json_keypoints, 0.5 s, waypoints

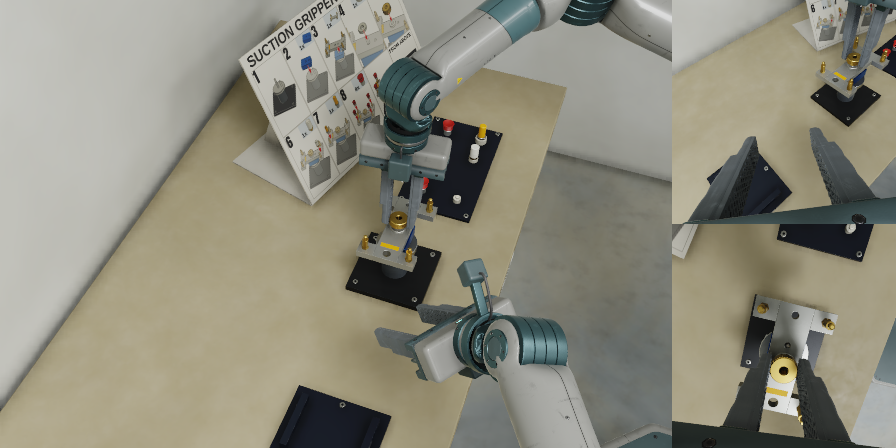R 670 0 1001, 0 1 -100, -100 -9 0, 29. L 581 264 1093, 60 -42 -68, -57 -82 0, 58. Base. Camera 428 942 2062, 23 -63 -75, -94 -35 1
{"right": {"points": [670.4, -1.0, 1120.9, 694.7, 2.3, 1000.9, 646.0, -2.2, 1000.9]}, "left": {"points": [509.2, 314.3, 1175.0, 558.9, 232.0, 1093.3, 603.5, 295.7, 1093.4]}, "base": [0.0, 0.0, 0.000]}

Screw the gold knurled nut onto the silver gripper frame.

{"right": {"points": [670.5, -1.3, 1120.8, 702.3, 2.5, 1000.8, 638.7, -3.4, 1000.7]}, "left": {"points": [509.4, 314.2, 1174.8, 559.1, 232.0, 1093.0, 603.7, 295.7, 1093.1]}, "base": [-0.1, -0.1, 0.000]}
